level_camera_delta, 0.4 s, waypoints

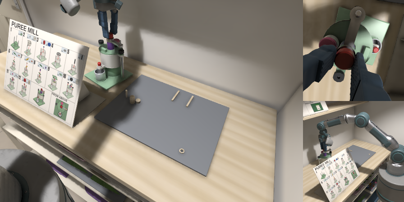R -177 332 780, 1 100 -1, -63 0 -78, 28. Base. Camera 546, 4 68 73, 100 -6 0

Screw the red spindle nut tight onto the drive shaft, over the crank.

R494501511502610500490 B500500500
